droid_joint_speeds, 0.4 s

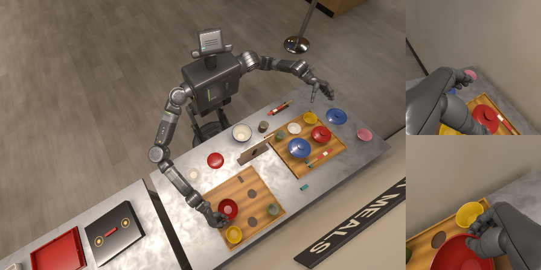R joints 51 49 -58 68 -101 23 -118, 656 -307 80, 38 75 -54, 84 -53 -15, 0, tips 15 40 124, 21 53 125, 4 54 125, -12 49 121, -27 51 110. L joints -24 43 49 132 41 -63 90, 382 491 253, 80 -33 -50, -38 -92 0, 96, tips 15 10 124, 21 -103 125, 4 -103 125, -13 -104 122, -28 -102 103. Torso joints 351. Base. Camera 649 -327 1215, -40 12 -91, 48 87 -10

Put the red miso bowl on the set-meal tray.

[0.00, -0.03, -0.02, -0.07, 0.01, 0.04, -0.05, 1.00, 0.003, 0.001, 0.001, 0.000, 0.000, 0.000, 0.001, -0.001, -0.002, 0.000, 0.000, 0.000, 0.000, 0.000, 0.000, 0.00, 0.00, 0.00, 0.00, 0.00, 0.00, 0.00, 0.00, 0.000, 0.000, 0.000, 0.000, 0.000, 0.000, 0.000, 0.000, 0.000, 0.000, 0.000, 0.000, 0.000, 0.000, 0.000, 0.000, 0.000, 0.000, 0.000]
